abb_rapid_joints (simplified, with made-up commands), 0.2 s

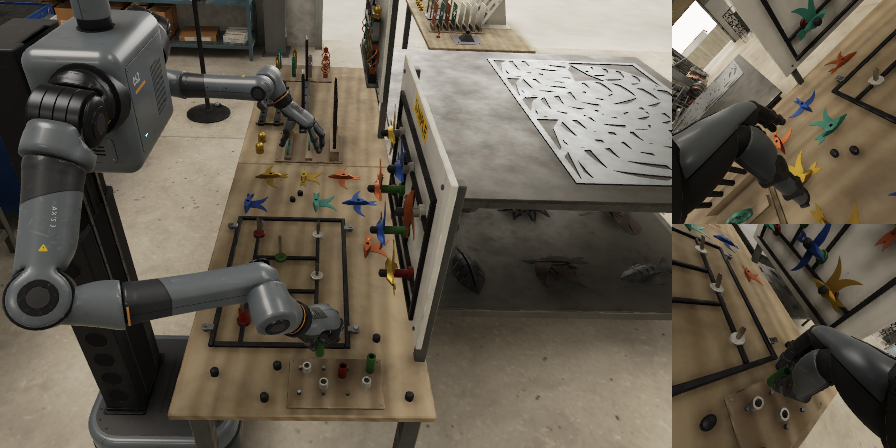R joints -7 51 -17 108 58 -44 -20, 486 -304 81, 4 4 -100, 80 60 6, 10, tips 16 34 123, 25 60 124, 6 60 124, -13 40 59. L joints -28 43 7 125 43 -58 1, 415 402 152, -1 0 -100, -99 16 1, 96, tips 17 13 122, 29 -106 123, 6 -107 125, -18 -107 121. Torso joints 774. Base. Camera 485 -966 913, 3 79 -62, 100 -1 4
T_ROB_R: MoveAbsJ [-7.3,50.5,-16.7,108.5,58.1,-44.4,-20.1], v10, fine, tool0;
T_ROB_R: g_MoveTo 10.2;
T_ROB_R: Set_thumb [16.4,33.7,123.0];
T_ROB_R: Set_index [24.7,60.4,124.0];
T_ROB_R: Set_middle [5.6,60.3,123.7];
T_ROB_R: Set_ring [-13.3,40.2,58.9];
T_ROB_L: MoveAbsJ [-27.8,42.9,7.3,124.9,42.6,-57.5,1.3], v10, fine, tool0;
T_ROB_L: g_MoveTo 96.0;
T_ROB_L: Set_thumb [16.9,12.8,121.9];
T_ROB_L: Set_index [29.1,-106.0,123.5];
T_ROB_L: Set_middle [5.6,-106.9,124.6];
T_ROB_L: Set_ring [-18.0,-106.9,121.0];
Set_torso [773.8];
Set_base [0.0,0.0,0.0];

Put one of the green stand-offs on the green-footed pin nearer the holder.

T_ROB_R: MoveAbsJ [-13.3,45.5,-16.7,118.3,40.8,-47.9,-4.3], v300, fine, tool0;
T_ROB_R: g_MoveTo 0.0;
T_ROB_R: Set_thumb [17.6,41.4,120.9];
T_ROB_R: Set_index [24.8,55.5,122.6];
T_ROB_R: Set_middle [5.6,57.3,122.5];
T_ROB_R: Set_ring [-13.3,41.2,57.4];
T_ROB_L: Set_thumb [16.8,12.6,122.0];
T_ROB_L: Set_ring [-18.0,-107.0,121.0];
